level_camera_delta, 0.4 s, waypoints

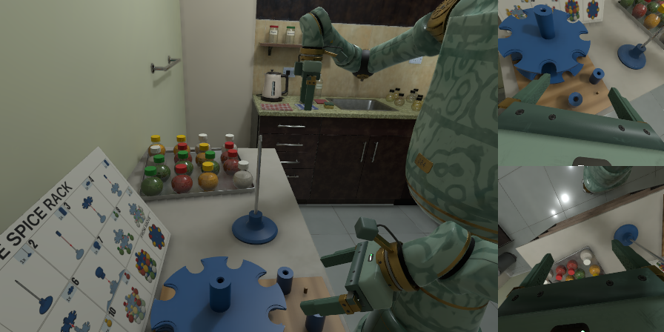R 182 187 880, 0 100 0, -7 0 -100, 110. L 141 393 371, -68 64 36, 48 1 88, 110. Base. Camera 510, 2 42 91, 100 -4 0

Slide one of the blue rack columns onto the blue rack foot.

R499501500500500500500 L500519500
